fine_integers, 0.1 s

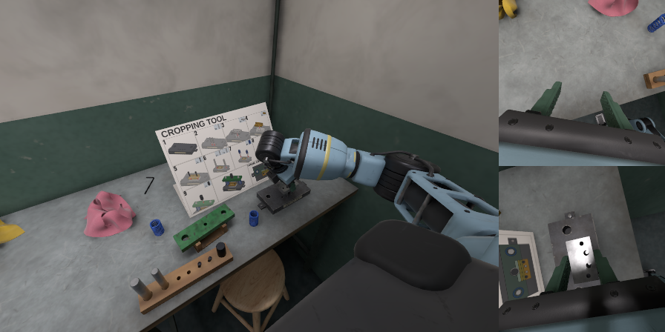R 514 -415 73, 1 -45 -89, -100 -2 0, 40. L 461 329 146, 42 -20 -89, -44 -90 0, 68. Base. Head -32 39. Camera 176 -45 546, 66 -41 -63, -53 -85 0
51365,-41480,7350,19823,-19469,4660,3983,46150,32941,14611,28752,-6671,7075,6787,0,0,0,-5578,6823

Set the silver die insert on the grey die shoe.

51373,-41493,6856,19789,-19609,4508,2981,46132,32954,14615,28752,-6670,7078,6787,-7,3,1,-5573,6822
